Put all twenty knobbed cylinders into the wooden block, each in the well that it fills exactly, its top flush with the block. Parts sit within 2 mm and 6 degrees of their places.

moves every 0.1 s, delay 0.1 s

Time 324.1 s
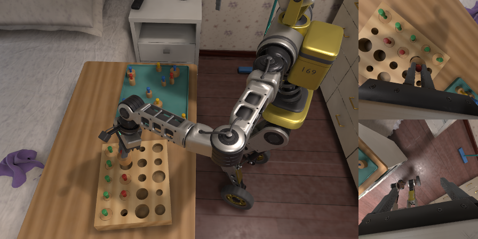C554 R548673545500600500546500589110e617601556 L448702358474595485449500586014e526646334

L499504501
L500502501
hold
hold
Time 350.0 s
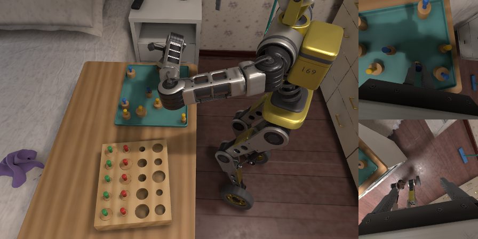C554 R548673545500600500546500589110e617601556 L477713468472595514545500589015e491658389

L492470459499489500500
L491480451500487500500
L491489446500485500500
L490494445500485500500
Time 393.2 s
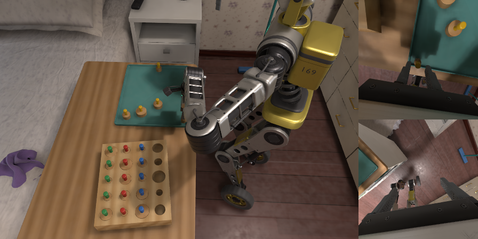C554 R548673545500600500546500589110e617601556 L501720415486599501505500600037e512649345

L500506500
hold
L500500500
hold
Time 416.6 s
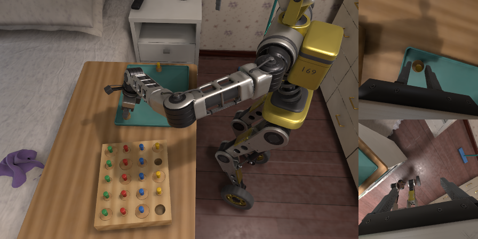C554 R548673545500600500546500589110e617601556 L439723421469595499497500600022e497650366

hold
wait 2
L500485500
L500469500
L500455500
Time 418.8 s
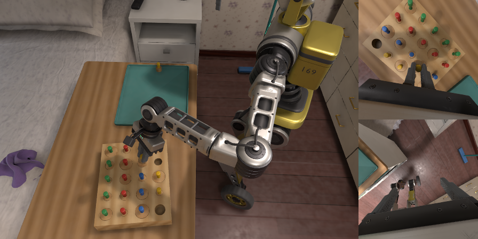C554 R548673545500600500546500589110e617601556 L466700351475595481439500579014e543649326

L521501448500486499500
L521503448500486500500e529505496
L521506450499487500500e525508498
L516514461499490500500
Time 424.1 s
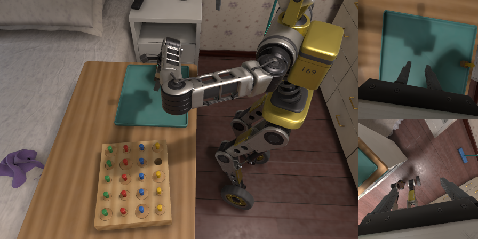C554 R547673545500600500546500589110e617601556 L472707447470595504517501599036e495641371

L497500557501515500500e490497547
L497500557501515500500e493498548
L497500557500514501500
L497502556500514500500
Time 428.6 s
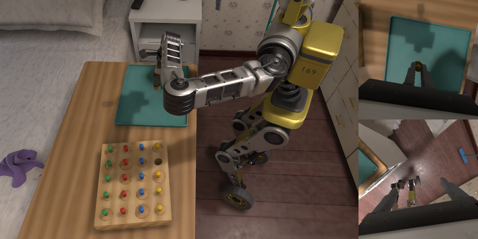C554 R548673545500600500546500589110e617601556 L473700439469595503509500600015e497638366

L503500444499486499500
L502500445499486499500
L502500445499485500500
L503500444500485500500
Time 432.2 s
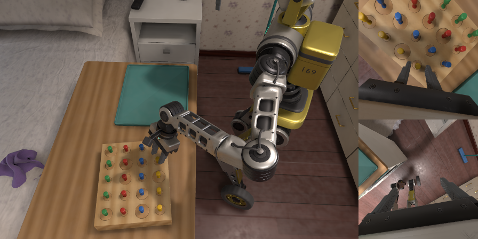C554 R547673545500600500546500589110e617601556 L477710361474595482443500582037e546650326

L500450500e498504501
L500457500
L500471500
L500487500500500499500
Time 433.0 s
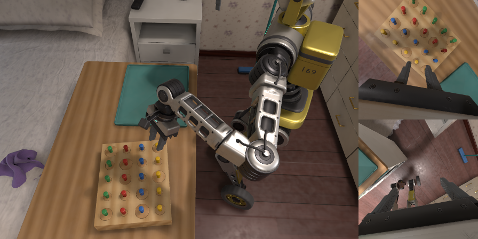C554 R548673545500600500546500589110e617601556 L477689361475595482443500582037e545651326

hold
hold
hold
hold
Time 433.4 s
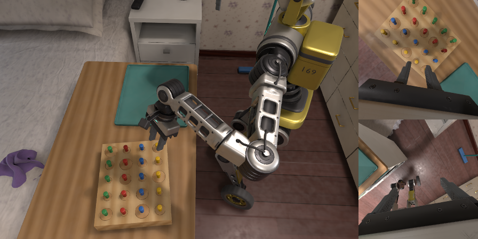C554 R548673545500600500546500589110e617601556 L477689361475595482443500582037e545651326

hold
hold
hold
hold
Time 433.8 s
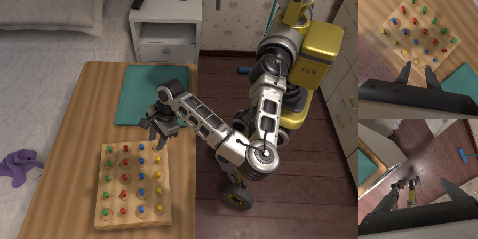C554 R548673545500600500546500589110e617601556 L477689361475595482443500582037e545651326

done
